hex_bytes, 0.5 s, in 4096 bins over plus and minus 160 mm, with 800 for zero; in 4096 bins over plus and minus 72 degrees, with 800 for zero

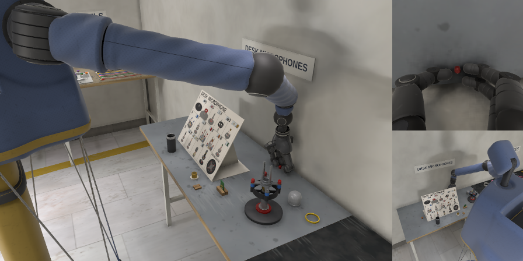R 369 792 1179, 10 99 9, -30 -6 95, 20, tips 0 -22 159, 15 20 160, -15 20 160. Base. Camera 797, -1 45 89, 100 3 0

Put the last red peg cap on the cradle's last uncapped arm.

7FF809813800800800E108008187E68007E37FC8007E87F4800800800
